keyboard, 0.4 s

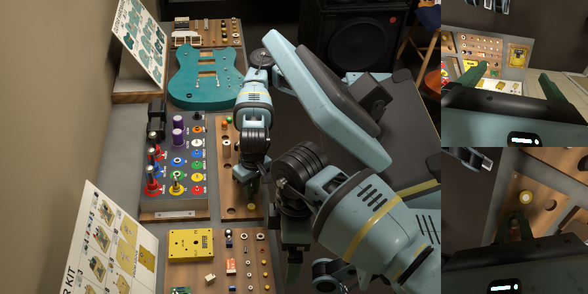R 71 1053 959, 0 100 0, -80 0 -60, 19. L 112 721 511, 0 100 0, -5 0 -100, 110. Base. Camera 1081, -1 67 74, 100 2 0

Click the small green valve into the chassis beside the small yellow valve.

R> a5 r33 w2 x9
